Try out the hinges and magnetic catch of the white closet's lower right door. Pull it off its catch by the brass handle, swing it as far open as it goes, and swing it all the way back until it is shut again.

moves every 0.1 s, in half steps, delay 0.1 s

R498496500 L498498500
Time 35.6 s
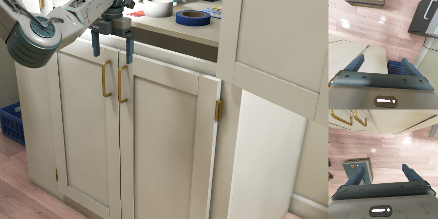C526 R459614559500600500587500450110e423575477 L312651680500600500413500550110e267602602

R496502499 L498502500
R496514499e499520504 L498514500e502516502
R496532499e499538504 L498532500e502534502
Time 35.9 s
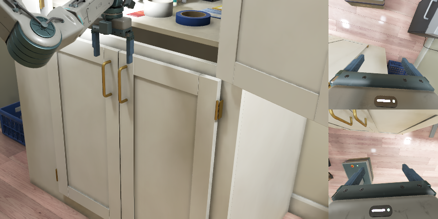C526 R459614559500600500587500450110e423575477 L312652680500600500413500550110e267602602

R498550500e497554503 L498552500e502548502
R498558500e495558505 L498560500e502550502
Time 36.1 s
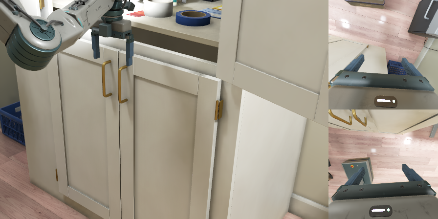C526 R459619559500600500587500450110e423580477 L312656680500600500413500550110e267606602

R498556500e495558505 L498558500e502550500
R498550500e497554503 L498552500e502550500
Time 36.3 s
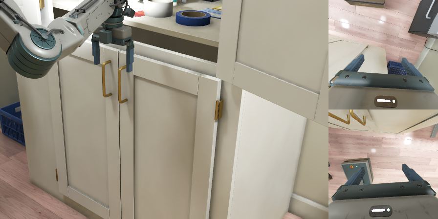C526 R459623559499600500587501450110e422585478 L312661680500600500413500550110e267611602

R498546498e499554504 L498548500e502550502
R498544498e499552504 L498546500e502550502
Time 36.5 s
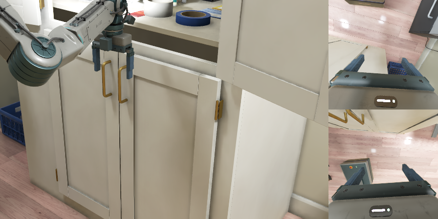C526 R459629559500600500587500450110e422589478 L312667680500600500413500550110e267615602

R498540500e502550502 L498540500e502550502
R498528500e505540503 L498528500e502544502
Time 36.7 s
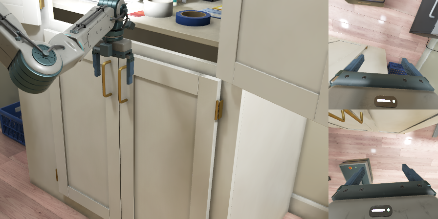C526 R459632559500600500587500450110e423594478 L312670680500600500413500550110e267620602

hold
R496500499
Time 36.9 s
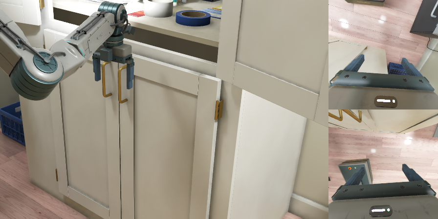C526 R459635559500600500587500450110e423596477 L312673680500600500413500550110e267623602

hold
hold
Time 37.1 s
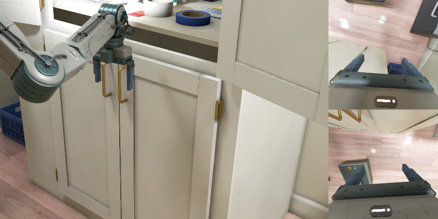C526 R459635559500600500587500450110e423596477 L312673680500600500413500550110e267623602

hold
hold
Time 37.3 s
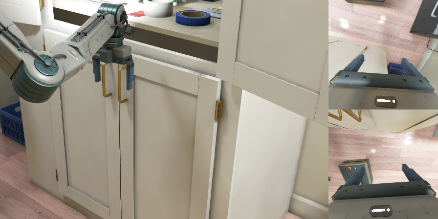C526 R459635559500600500587500450110e423596477 L312673680500600500413500550110e267623602

R497500505503502497460
R493500515508504494460
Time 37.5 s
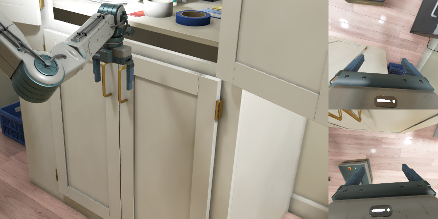C526 R459635559500600500587500450110e423596477 L312673680500600500413500550110e267623602

R487502528513508489460
R485506540518510484500
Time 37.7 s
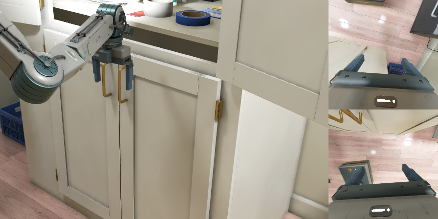C526 R458636562504600505585499448094e422597477 L312673680500600500413500550110e267623602

R482508551523514479460
R480510559528514476460
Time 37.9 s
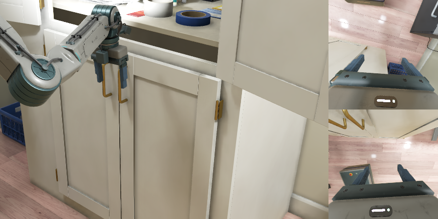C526 R457637566509599510584498445070e420600478 L312673680500600500413500550110e267623602

R477510563530516476468
R477510563531516474500
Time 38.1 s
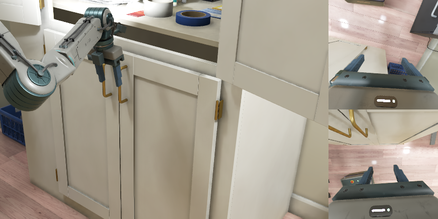C526 R455638571517597518581497441039e416604478 L312673680500600500413500550110e267623602

R479508563531516474500
R479508563531516474500
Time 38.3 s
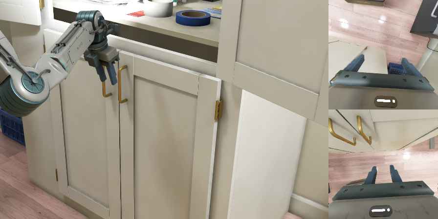C526 R453639578527592528576497436038e410609479 L312673680500600500413500550110e267623602

R479506563531516474500
R477506563531516474500
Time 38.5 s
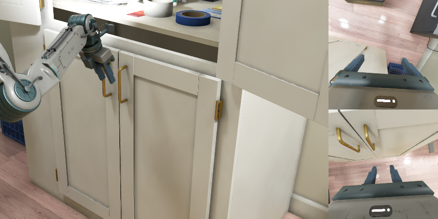C526 R452640583534588533574497433038e404614482 L312673680500600500413500550110e267623602

R479506557528516478500
R481504549525514479500
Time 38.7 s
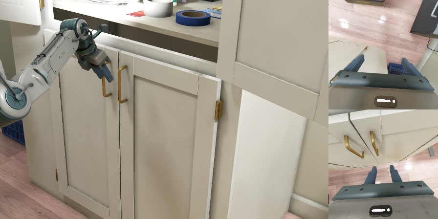C526 R450641588542582539570498429038e396619485 L312673680500600500413500550110e267623602

R486500536518510484500
R488500524513508489500
